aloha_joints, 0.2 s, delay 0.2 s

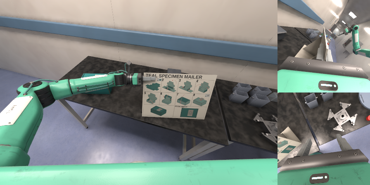R joints 129 120 -100 121 73 -100 31, 327 -664 301, 35 -21 -91, -56 -83 -3, 80. L joints 73 27 -94 87 10 34 91, 598 -103 242, -5 -100 6, -88 7 47, 3. Torso joints 661. Base. Head -1 49. Camera 132 -4 649, 66 -2 -75, -3 -100 0
[1.279, 0.475, -1.640, 1.522, 0.180, 0.598, 1.586, 0.03, 2.255, 2.092, -1.738, 2.108, 1.275, -1.738, 0.543, 0.72, 0.661, 0.000, 0.000, 0.000, -0.026, 0.851]

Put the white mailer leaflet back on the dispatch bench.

[1.285, 0.457, -1.655, 1.477, 0.184, 0.620, 1.612, 0.00, 2.255, 2.089, -1.740, 2.106, 1.274, -1.737, 0.544, 0.72, 0.660, 0.000, 0.000, 0.000, -0.026, 0.850]
